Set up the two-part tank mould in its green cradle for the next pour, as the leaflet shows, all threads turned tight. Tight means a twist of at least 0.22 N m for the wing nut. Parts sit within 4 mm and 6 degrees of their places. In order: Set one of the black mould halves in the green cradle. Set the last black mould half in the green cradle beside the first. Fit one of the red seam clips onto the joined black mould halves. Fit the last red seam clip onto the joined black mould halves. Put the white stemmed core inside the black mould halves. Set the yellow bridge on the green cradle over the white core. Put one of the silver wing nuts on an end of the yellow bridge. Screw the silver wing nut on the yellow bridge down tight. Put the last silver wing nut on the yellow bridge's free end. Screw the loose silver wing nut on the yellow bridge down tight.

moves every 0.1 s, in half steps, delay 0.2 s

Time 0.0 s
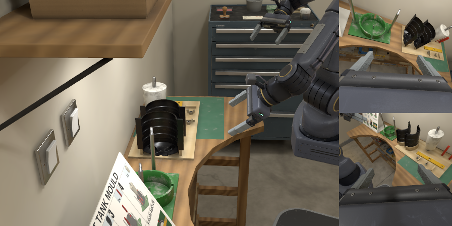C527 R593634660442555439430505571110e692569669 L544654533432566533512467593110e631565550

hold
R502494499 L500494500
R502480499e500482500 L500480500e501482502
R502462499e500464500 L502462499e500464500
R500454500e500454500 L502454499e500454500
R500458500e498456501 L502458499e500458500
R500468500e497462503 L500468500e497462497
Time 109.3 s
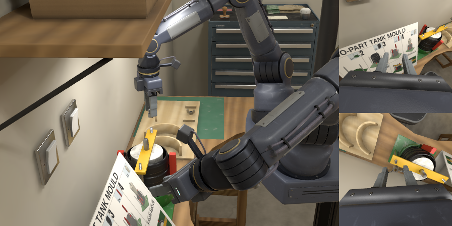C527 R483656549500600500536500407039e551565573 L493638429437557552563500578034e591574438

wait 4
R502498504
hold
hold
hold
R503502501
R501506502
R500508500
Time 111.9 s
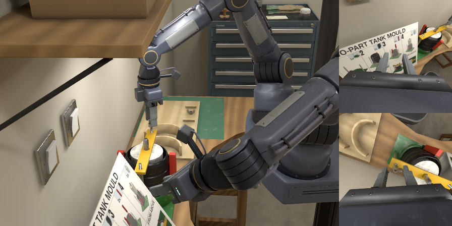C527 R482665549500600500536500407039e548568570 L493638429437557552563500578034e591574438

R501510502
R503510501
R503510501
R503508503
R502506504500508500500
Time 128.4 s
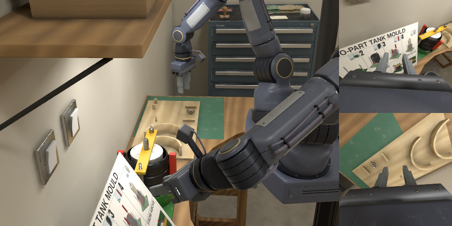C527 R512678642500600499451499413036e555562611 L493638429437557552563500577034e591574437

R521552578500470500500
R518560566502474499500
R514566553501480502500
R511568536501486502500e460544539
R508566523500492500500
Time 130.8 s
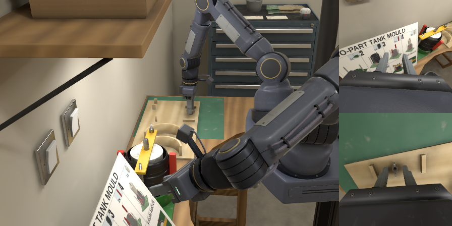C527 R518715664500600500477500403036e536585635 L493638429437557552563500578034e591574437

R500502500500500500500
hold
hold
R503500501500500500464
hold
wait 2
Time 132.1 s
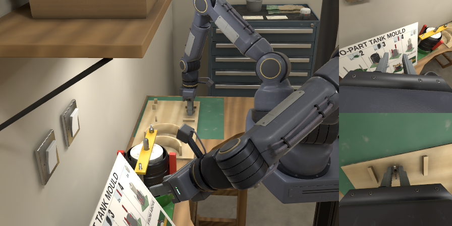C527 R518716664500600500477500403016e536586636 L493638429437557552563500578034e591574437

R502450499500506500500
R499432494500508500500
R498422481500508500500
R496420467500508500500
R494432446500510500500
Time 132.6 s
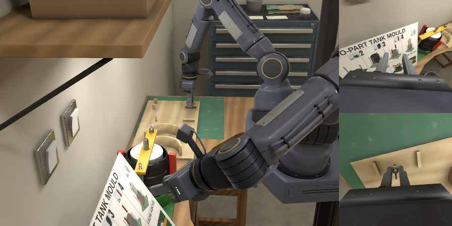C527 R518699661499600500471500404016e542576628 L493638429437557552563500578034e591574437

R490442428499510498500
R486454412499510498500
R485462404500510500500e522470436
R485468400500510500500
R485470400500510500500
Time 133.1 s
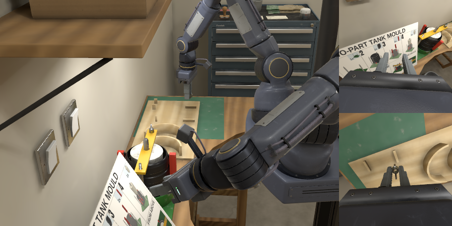C527 R514687641500600500463500407016e550565612 L493638429437557552563500578034e591574437

R484470398498510501500
R484470398498510501500
R484470398500510500500
R483470401500508500500
R483470401497508499500e518494442
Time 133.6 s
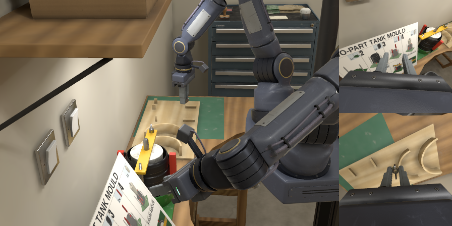C527 R509678611500600501454500411016e557559597 L493638429437557552563500578034e591574438

R485470400497510499500
R485470400498510501500
R484468398498510501500
R483468401500510500500
R484470402500510500500
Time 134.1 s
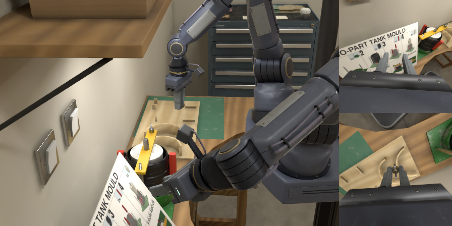C527 R505670586500600500447500415016e562559581 L493638429437557552563500578034e591574438

R484470398498510501500
R484470398498510501500
R485470400498510501500
R483470401500510500500e505520441
R480472404500510500500e499524442
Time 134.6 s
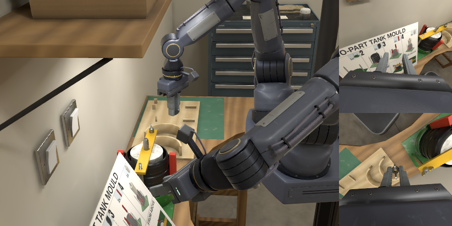C527 R499662555500600500438500422016e565561567 L493638429437557552563500578034e591574438

R478476403498510501500e494526446
R476478406498510501500
R473480407498510501500
R470486411498510501500
R466490417500510500500
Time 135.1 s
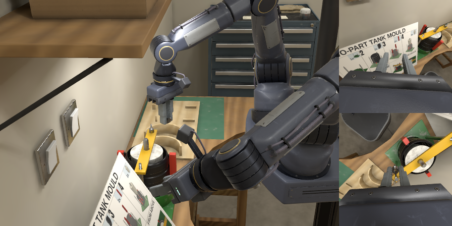C527 R493656531500600500431500427016e563569552 L493638429437557552563500578034e591574438

R462492418500510500500
R461496419498510501500
R460498423498512501500
R462500427498512501500
R465506435498510501500
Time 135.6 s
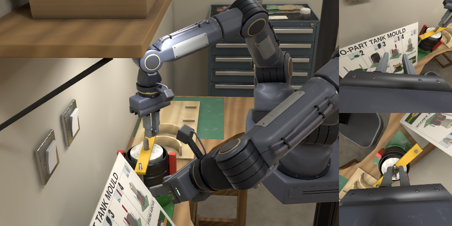C527 R481655507500600501424500436016e553582542 L493638429437557552563500578034e591574438

R473512448498506501500
R484516468498504501500
R494514485
hold
hold
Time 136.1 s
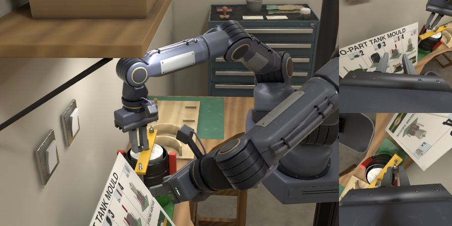C527 R476658496500600500421500439016e543595537 L493638429437557552563500578034e591574438

hold
hold
hold
R502498506
hold
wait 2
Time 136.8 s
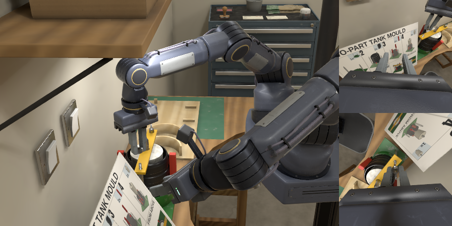C527 R476658497500600500421500439016e543594537 L493638429437557552563500578034e591574438

R503500503
R503504503
R502508504
R502510504
R502510504
R503508501
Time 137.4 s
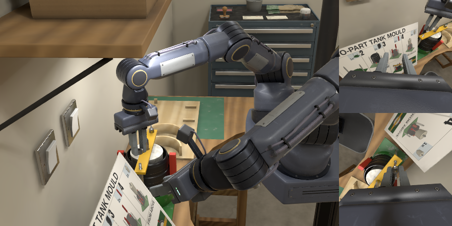C527 R476660497500600500421500439016e543595537 L493638429437557552563500578034e591574438

R503508501
R503510503
R502510504
R501508502
R501508502
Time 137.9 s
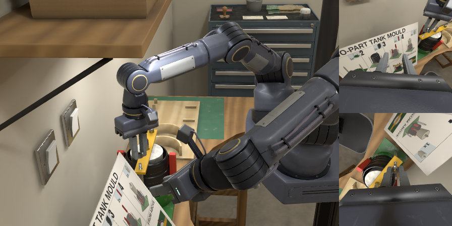C527 R476663497500600500421500439016e543595537 L493638429437557552563500578034e591574438

R503510503
R503510503
R503508501e502510490
R501510502e500512491
R502510504
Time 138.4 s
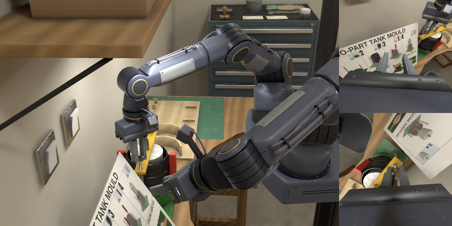C527 R476666497500600499421500439016e544596536 L493638429437557552563500578034e591574438

R502510504
R503508503
R503508503
R503508501
R501510502
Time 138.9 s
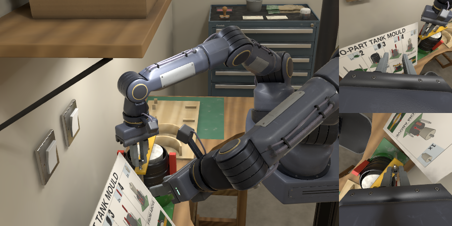C527 R476669497500600500421500439016e544597535 L493638429437557552563500578034e591574438

R502508504
R502506504500520500500
R503502501500558500500
R501500502500586500500
R501500502500592500500
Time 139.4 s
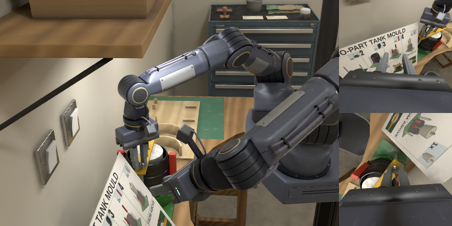C527 R476671497500600500410500456016e544598534 L493638429437557552563500578034e591574438

R501500502500592500500
R501500502500592500500
R501500502500574500500
R501500502501538502500
hold
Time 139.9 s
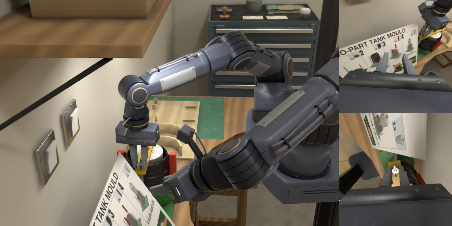C527 R476671497500600500406500534016e545600532 L493638429437557552563500578034e591574438

hold
R501500502500498500524
hold
hold
hold
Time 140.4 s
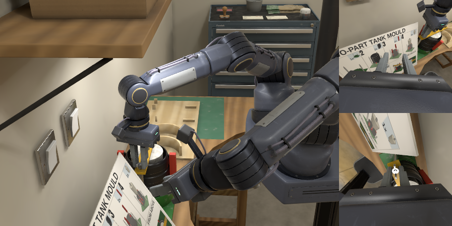C527 R476671497500600500408500538016e545600532 L493638429437557552563500578034e591574438

hold
R502498504498500501500
R504494505
R520482515500494500500e523482497
R536472528500488500500
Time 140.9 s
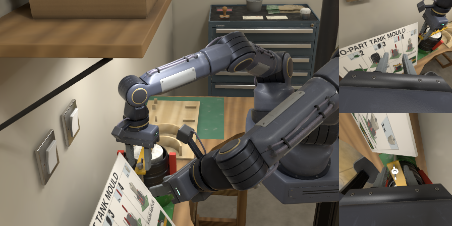C527 R476671498500600500407500538040e546600532 L493638429437557552563500578034e591574438

R543476523500486500500
R542490510500486500500
R536498493500486500500
R530498478500486500500
R517500464500486500500
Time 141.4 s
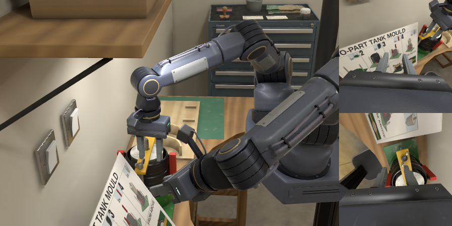C527 R485667500500600499404500527041e556591532 L493638429437557552563500577034e591574438

R503500457500486500500
R490500461500486500500
R479498466500486500500
R468498486500486500500
R464500503498486501500
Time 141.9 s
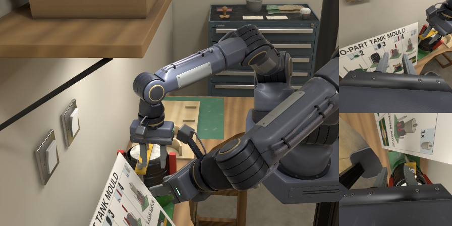C527 R484667490500600501401500513040e552597530 L493638429437557552563500578034e591574438

R468500521498486501500
R477500536498486501500
R488498549500486500500
R500498555500486500500
R513498551500486500500e524470505
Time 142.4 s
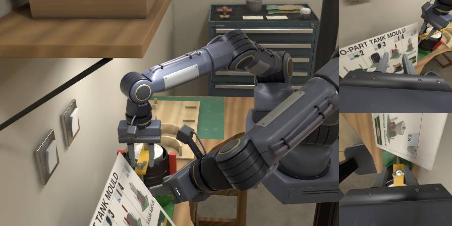C527 R478667496500600500400500501040e546598533 L493638429437557552563500578034e591574438

R527498538500486500500e531470502
R536498522501486502500
R538500503500486500500
R535498485502488499500
R530498469502486499500
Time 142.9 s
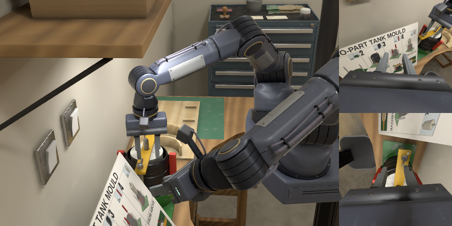C527 R483668503499600499401499488041e554589534 L493638429437557552563500577034e591574438

R517498460500486500500
R505500456499486498500
R490500461498486501500
R476500475498486501500
R467498495498486501500
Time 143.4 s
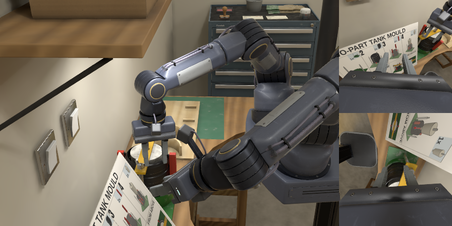C527 R485668493500600500403500474040e553593532 L493638429437557552563500578034e591574438

R463498510500486500500
R465498526500486500500
R473500542500486500500
R485500550498486501500
R495498554500486500500
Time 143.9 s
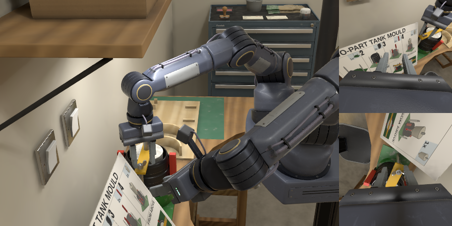C527 R478668496500600500407500462040e545596534 L493638429437557552563500578034e591574438

R515498544500486500500
R529498531501486502500
R536498513501486502500e533478495
R540498498500486500500
R537498480500486500500
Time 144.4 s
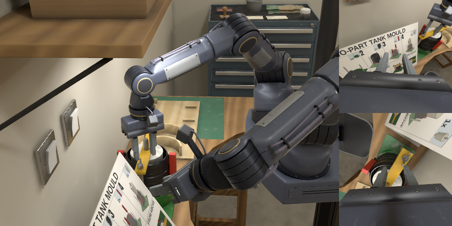C527 R482668506499600500414499449041e551588537 L493638429437557552563500577034e591574438

R529498466500486500500
R517498460499486498500
R505500461499486498500
R485500471500486500500
R472500481500486500500
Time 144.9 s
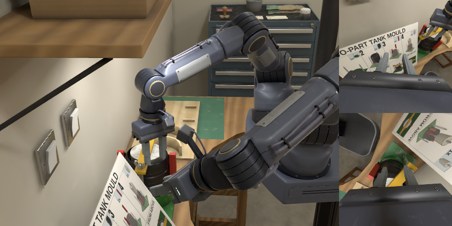C527 R486668497500600500420500440040e553589535 L493638429437557552563500578034e591574438

R462498497498486501500
R458498514498486501500
R462498532500486500500
R468500542500488500500
R481500547499488503500
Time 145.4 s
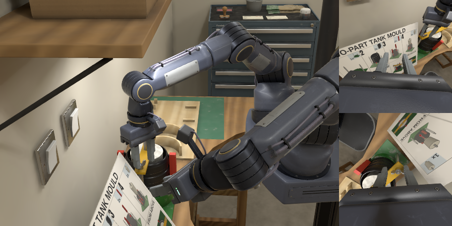C527 R476668499501600500430500429040e544595536 L493638429437557552563500578034e591574438

R499498544499486503500
R520498535500486500500
R533498525502486499500
R541498508502486499500
R543498492500486500500e533486490
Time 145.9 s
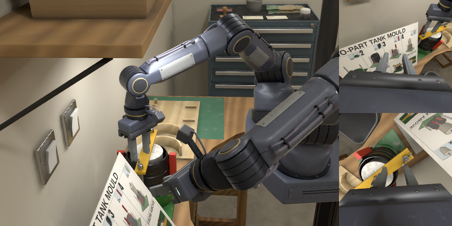C527 R479668507500600500439500420041e546588540 L493638429437557552563500577034e591574438

R538498477500486500500
R531498467500486500500
R515500463500486500500
R496500467500486500500
R478500475500486500500
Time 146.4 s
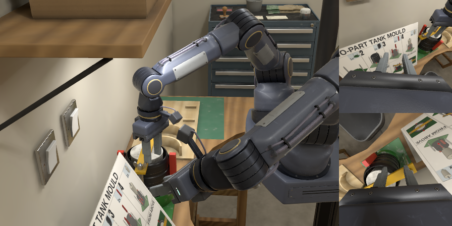C527 R485668501500600500449500414040e551587537 L493638429437557552563500577034e591574438

R465498485498486501500
R456498499498486501500
R457502512500486500500
R476510506
R500518496
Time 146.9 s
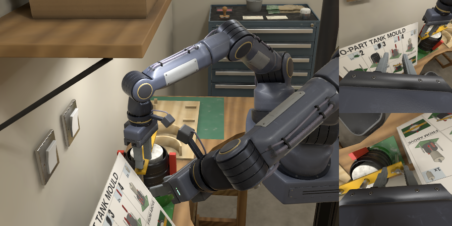C527 R476668498500600500461500408040e542595538 L493638429437557552563500578034e591574438

R509512492498500501500
hold
hold
hold
R502498504500500500460
hold
